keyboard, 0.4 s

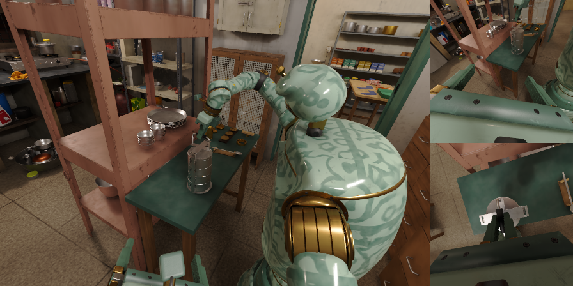R -33 409 770, -30 94 16, 47 0 88, 13. L -66 350 208, -19 39 90, 92 38 3, 110. Base. Camera 689, 3 50 87, 100 -6 0

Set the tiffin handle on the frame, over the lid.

R> a1 f5 x13
